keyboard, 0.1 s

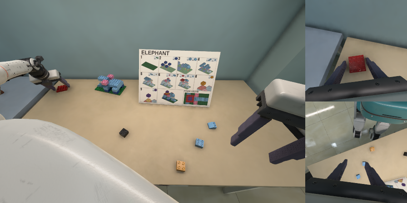R 243 270 102, 0 100 0, -87 0 50, 70. L -630 486 599, -18 87 46, 93 0 38, 78. Base. Head 30 47. Camera 503, 0 73 69, 100 0 0

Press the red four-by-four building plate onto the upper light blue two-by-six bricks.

L> x40
